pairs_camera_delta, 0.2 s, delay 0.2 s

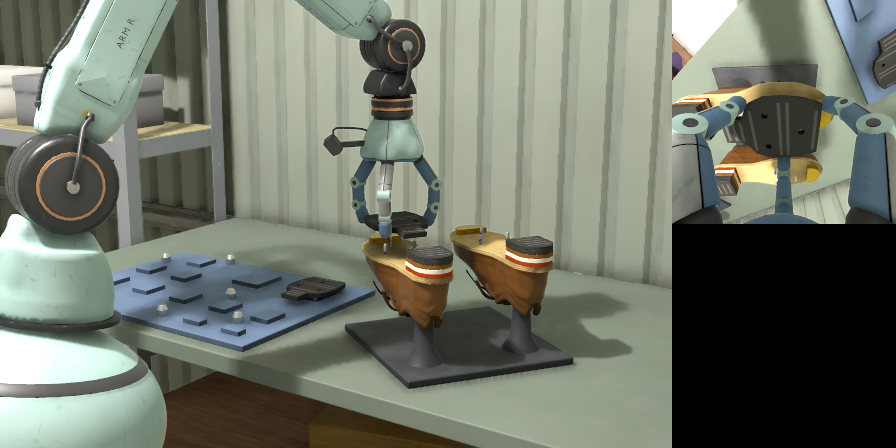R 82 -7 1446, 1 97 23, 22 -23 95, 94, tips 0 -55 147, 47 27 147, -48 27 147. Base. Camera 1295, -1 -97 -23

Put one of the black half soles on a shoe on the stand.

position x=+0 y=+3 z=+0 rotation rx=-0.2 ry=+0.1 rz=-0.1 grip=-3 thumb thumb_x=+0 thumb_y=+0 thumb_z=+0 index index_x=-2 index_y=+0 index_z=+0 middle middle_x=+2 middle_y=-1 middle_z=+0
